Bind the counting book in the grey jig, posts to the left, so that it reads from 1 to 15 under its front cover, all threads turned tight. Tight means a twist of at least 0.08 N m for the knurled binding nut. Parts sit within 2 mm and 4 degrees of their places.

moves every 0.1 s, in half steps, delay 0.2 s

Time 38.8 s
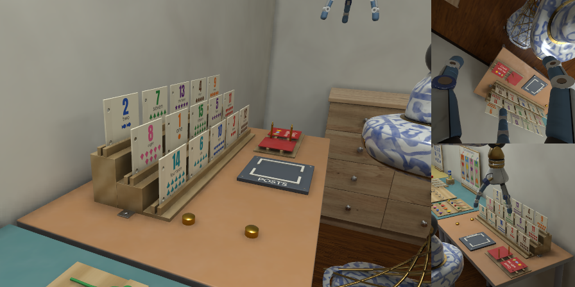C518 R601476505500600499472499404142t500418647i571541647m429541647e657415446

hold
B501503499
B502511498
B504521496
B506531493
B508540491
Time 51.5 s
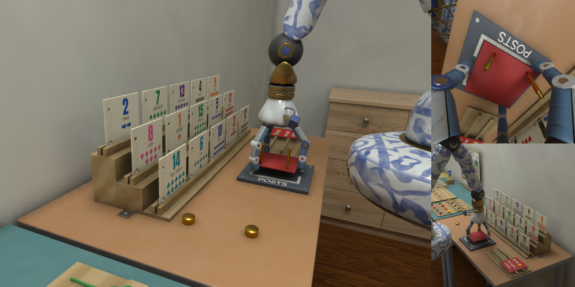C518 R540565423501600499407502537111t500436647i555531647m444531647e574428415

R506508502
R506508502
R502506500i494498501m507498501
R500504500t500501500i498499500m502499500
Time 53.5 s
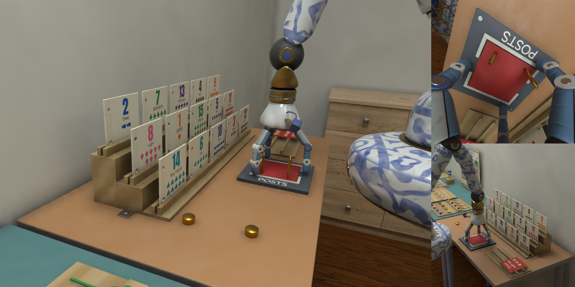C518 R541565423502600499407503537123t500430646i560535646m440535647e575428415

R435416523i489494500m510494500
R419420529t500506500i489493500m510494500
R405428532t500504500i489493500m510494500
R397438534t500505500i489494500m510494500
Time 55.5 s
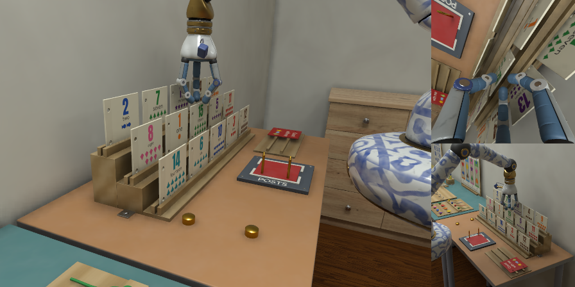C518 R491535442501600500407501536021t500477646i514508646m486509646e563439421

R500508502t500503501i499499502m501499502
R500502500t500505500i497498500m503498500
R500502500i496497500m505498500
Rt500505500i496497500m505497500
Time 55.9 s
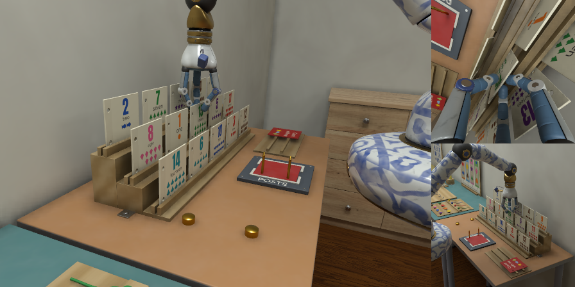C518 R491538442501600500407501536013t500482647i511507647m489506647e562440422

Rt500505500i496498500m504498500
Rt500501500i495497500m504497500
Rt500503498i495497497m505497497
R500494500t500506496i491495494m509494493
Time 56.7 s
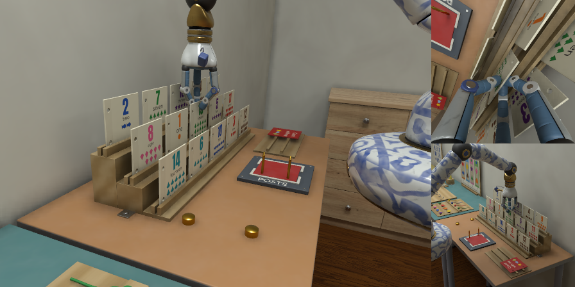C518 R491536442501600500407501536001t500488646i506503646m494503646e563439421

R583450525498500490500m512493492
R608490542496500488500
R618518537493500486500
R619532523493500482500
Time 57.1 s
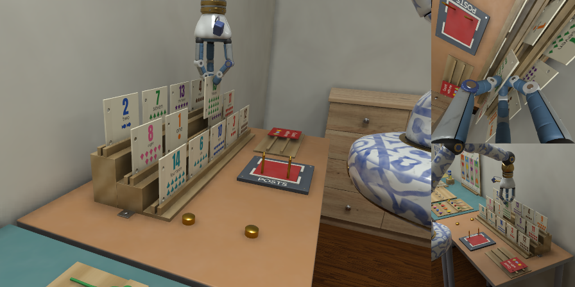C518 R502521444504600499407504536000t500489646i506503646m494503646e573431419

R610548510493500478500
R600562510493500476500
R586562543493500478500
R575552579493500482500
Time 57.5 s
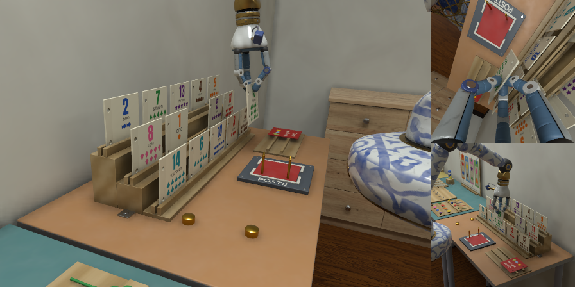C518 R528527449515599494408516536000t500489646i506503646m494503646e582426420

R568546595493500484500
R560544586495500486500
R538536556498500490500e494528544
R519528525
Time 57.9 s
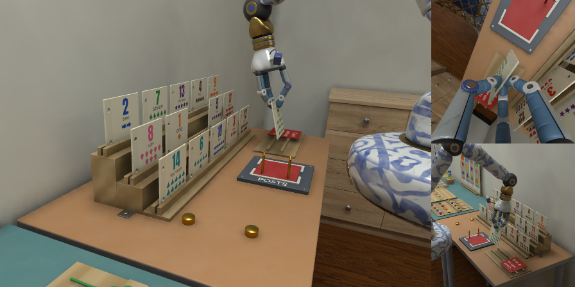C518 R547540465529595488412532534000t500489646i506503646m494503646e579433432

R508516508
hold
hold
hold
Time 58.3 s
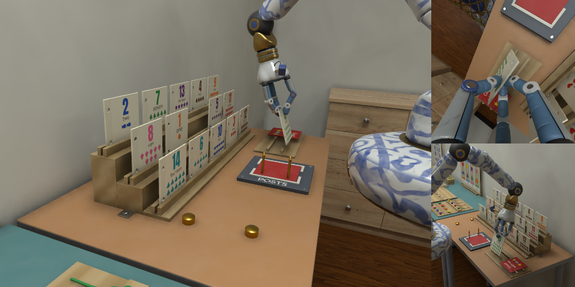C518 R551545471532594487413535534000t500489646i506503646m494503646e579435436

R498510496
R498522496
R500526496500498500500
R500524496498498500500t500507497i491495495m509495495
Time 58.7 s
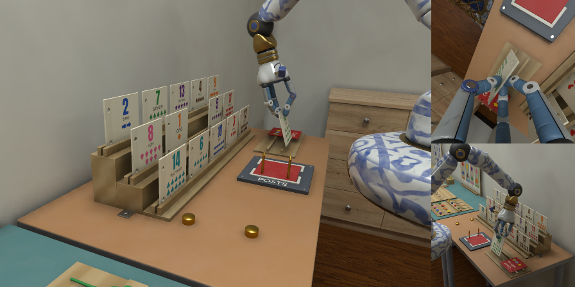C518 R551547470532594487413535534000t500489646i506503646m494503646e579436436

R500516496t500502499i497498498m503498498
R500506500500500500500t500499500i501500500m499500500
Rt500499500i501501500m499501500
R500498500t500499500i501501500m499501500
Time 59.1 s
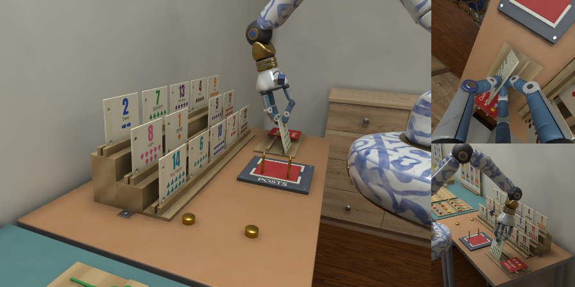C518 R551551469532594487412535533002t500487647i507504646m493504647e577438438

Rt500498499i502501499m498501499
Rt500494500i506503500m494503500
Rt500492500i509505500m491505500
Rt500495500
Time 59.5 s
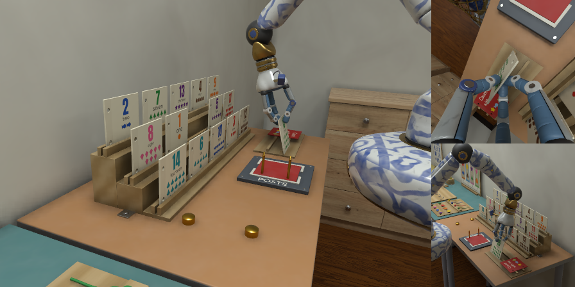C518 R551551469532594487412535533006t500485646i508505646m492505646e577438437

Rt500499500
R498502502t500499500i504502500m496502500
R486514505t500495500i506504500m494504500
R472528509502500500500t500498500i503502500m497502500
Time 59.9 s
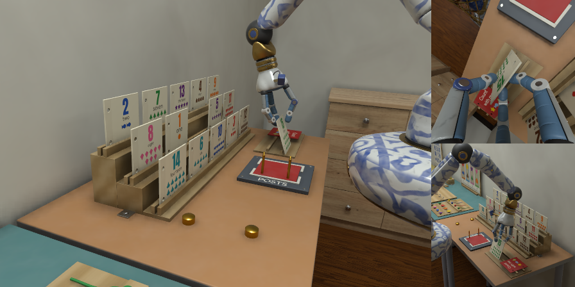C518 R551551469532594487412535533023t500479646i516509646m484509646e577438437

R470538509t500494500i506504500m494504500
R478540509t500497500i503502500m497502500
R484544507t500492500i507504500m493504500
R486542505500500502500t500497500i503501500m497501500
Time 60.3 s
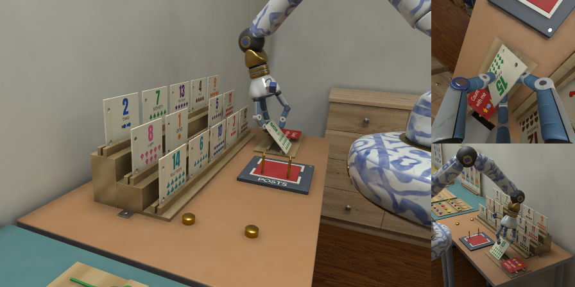C518 R546559472533594488412535533036t500473646i523513646m477513646e571444441

R482520505t500493500i506503500m494503500
R484496507502500504500t500497500i503501500m497501500
R506490498507500518500t500493500i507504500m493504500
R530492489513500533500t500489500i510506500m490506500
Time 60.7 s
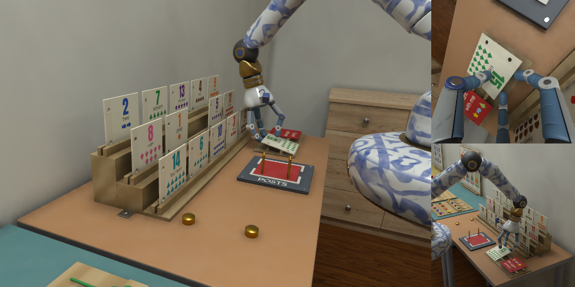C518 R542564473532594488412534533048t500467646i527516646m473516646e569449443

R543496484516500543500t500485500i514508500m486508500
R541500484516500541500t500483500i515509500m485509500
R528500491509500526500t500483500i516509500m484509500
R512500498502500510500t500483500i516509500m484509500
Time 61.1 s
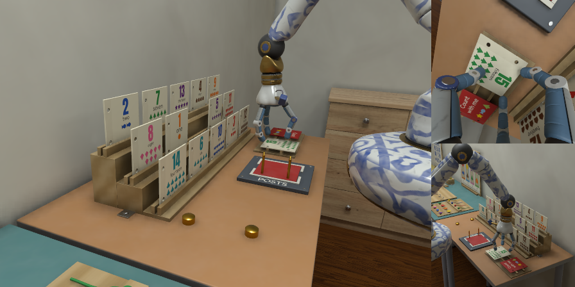C518 R548563471508600497407508536075t500454647i539523647m461523647e579438439

Rt500484500i516509500m484509500
Rt500487500i512507500m488507500
hold
hold
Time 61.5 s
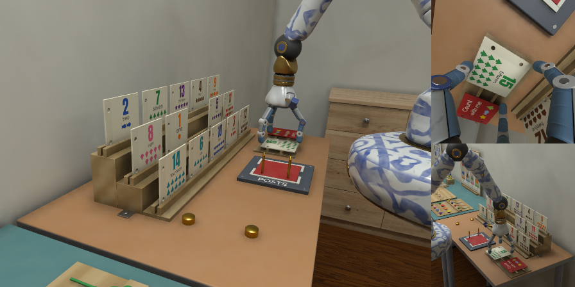C518 R550563470500600500407500536120t500432647i559534647m441534647e585434438

hold
hold
R502510498
R502520496
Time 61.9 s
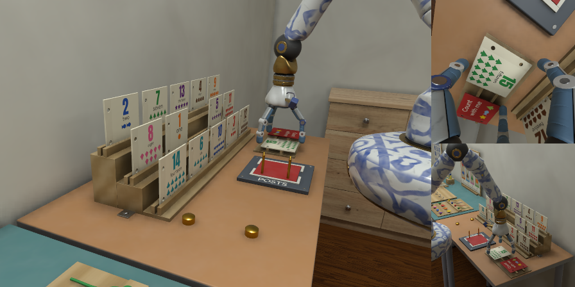C518 R550563470500600500407500536130t500427647i563536647m437536647e585434438

R504524496500502500500
R504524498t500504500i498499500m501499500
R502516500t500509500i493496500m506497500
R500506500t500512500i490495500m509495500
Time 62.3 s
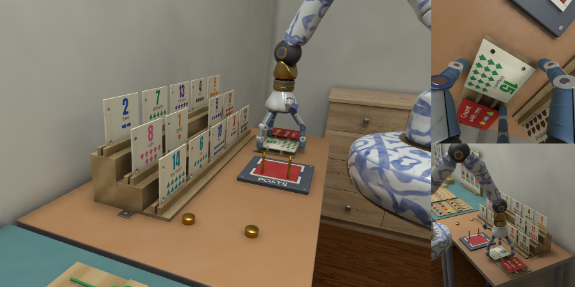C518 R551567469500600500407500537130t500427647i563536647m437536647e584435439

Ri491495500m509495500
Rt500506500i491495500m509495500
Rt500496501i497498501m503499501
Rt500499501i492496501m507496501
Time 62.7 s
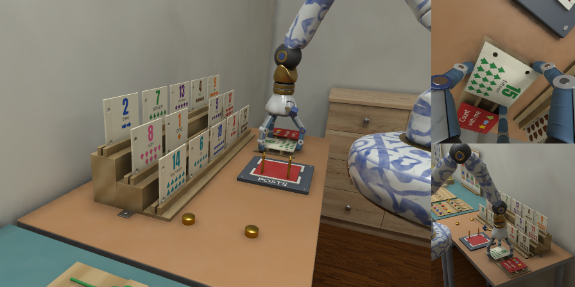C518 R551569469500600500407500537112t500437647i556532647m443533647e583437440

Rt500502501m508496501
Ri491496501
R500494496
R493462476t500502500
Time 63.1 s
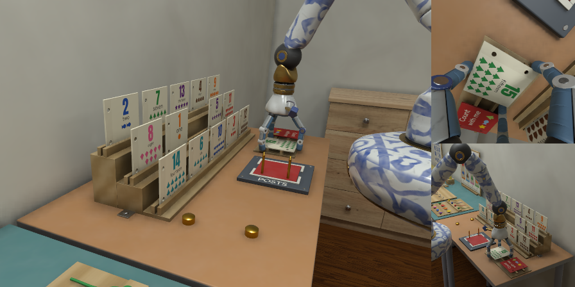C518 R551569469500600500407500537112t500435648i555531647m443531647e583436440

R486430449m509497501
R481432415500500498500
R477452389
R477472375500500496500i492498501
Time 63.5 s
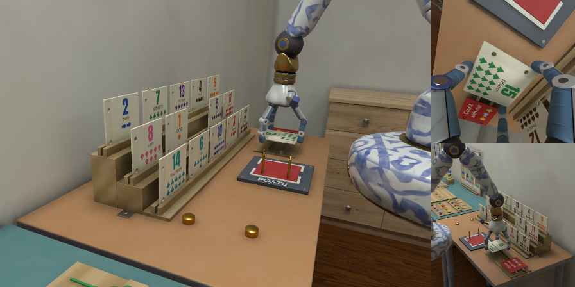C518 R548558459500600501407500537112t500435647i555530647m443531647e586428429

R479484375
R482492393498498498500m508498501
R487496416498498498500
R492498450
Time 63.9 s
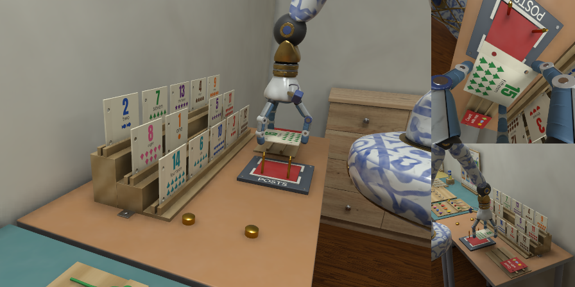C518 R544553436502600501407501537112t500435647i555530647m444531647e585424417

R495498478
hold
hold
Rm509498501
